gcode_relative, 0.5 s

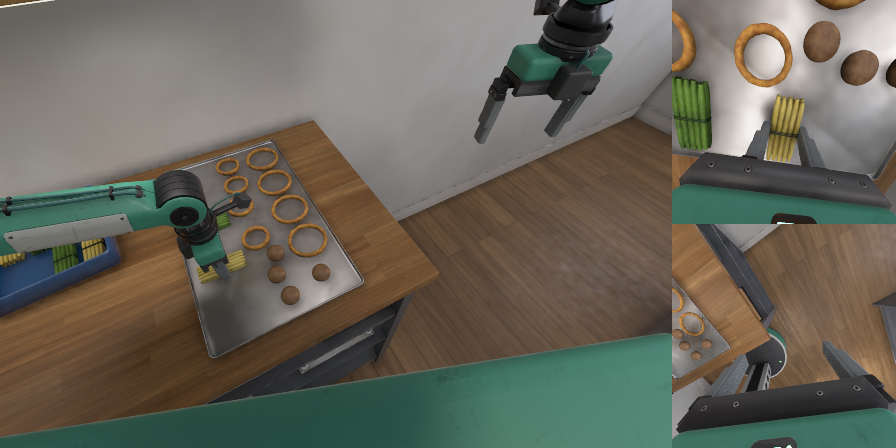R 489 -352 296, 0 0 -100, 0 -100 0, 110. L 479 187 20, -1 0 -100, -94 -34 1, 39. Base. Camera 128 -11 586, 60 -8 -80, -14 -99 0

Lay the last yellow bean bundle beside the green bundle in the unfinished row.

T2 G91 G1 X0.3 Y3.1 Z36.7 A0.0 B0.0 C0.5 S37.8
